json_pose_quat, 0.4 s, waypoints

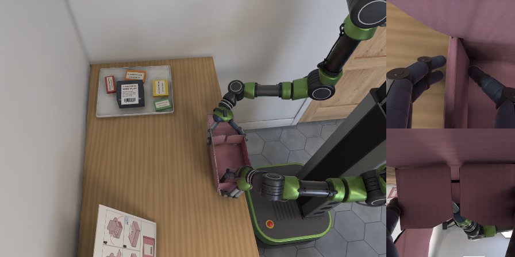R 459 -106 46, 3 92 -40, -100 1 -4, 126, tips 0 -73 143, 12 87 140, -12 87 139. L 501 95 33, 57 -3 -82, -4 -100 1, 30, tips 0 32 146, 12 -15 147, -12 -17 146. Base. Camera 720 470 1123, -10 -52 -85, -99 13 4
{"right": {"position": [0.459, -0.106, 0.046], "rotation": [0.402, -0.596, 0.587, 0.371], "gripper": 0.126, "thumb": [0.000, -0.073, 0.143], "index": [0.012, 0.087, 0.140], "middle": [-0.012, 0.087, 0.139]}, "left": {"position": [0.501, 0.095, 0.033], "rotation": [0.010, 0.954, -0.018, 0.298], "gripper": 0.030, "thumb": [0.000, 0.032, 0.146], "index": [0.012, -0.015, 0.147], "middle": [-0.012, -0.017, 0.146]}, "base": [0.000, 0.000, 0.000]}

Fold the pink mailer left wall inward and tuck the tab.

{"right": {"position": [0.458, -0.105, 0.044], "rotation": [0.400, -0.597, 0.587, 0.372], "thumb": [0.000, -0.052, 0.149], "index": [0.012, 0.071, 0.148], "middle": [-0.012, 0.071, 0.147]}, "left": {"position": [0.501, 0.096, 0.033], "gripper": 0.025, "thumb": [0.000, 0.031, 0.146], "index": [0.012, -0.013, 0.146], "middle": [-0.012, -0.011, 0.146]}}
